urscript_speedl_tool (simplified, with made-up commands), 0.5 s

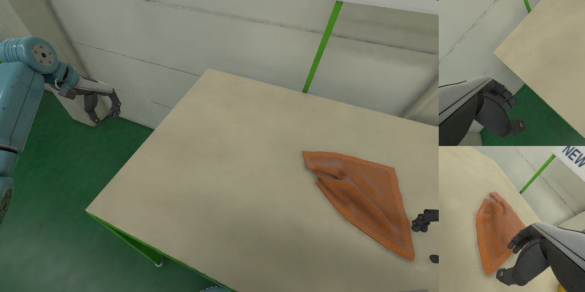R 453 488 118, 0 100 0, 3 0 100, 46, tips 15 16 124, 21 77 125, 4 77 125. L -325 427 440, -9 98 -17, -48 -20 -86, 34, tips 15 -22 125, 21 -71 126, 4 -72 125. Base. Head -5 52. Camera 554, 0 79 62, 100 0 0

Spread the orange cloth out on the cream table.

right: speedl(in_tool([-0.001, -0.003, -0.012, 0.00, 0.00, 0.00]), a=5)
right: rq_move(131)
right: set_thumb([0.000, 0.000, 0.000])
right: set_index([0.000, 0.000, 0.000])
right: set_middle([0.000, 0.000, 0.000])
left: speedl(in_tool([0.000, 0.000, 0.000, 0.00, 0.00, 0.00]), a=5)
left: rq_move(163)
left: set_thumb([0.000, 0.000, 0.000])
left: set_index([0.000, 0.000, 0.000])
left: set_middle([0.000, 0.000, 0.000])
set_base([0.000, 0.000, 0.000])
set_head([0.00, 0.00])
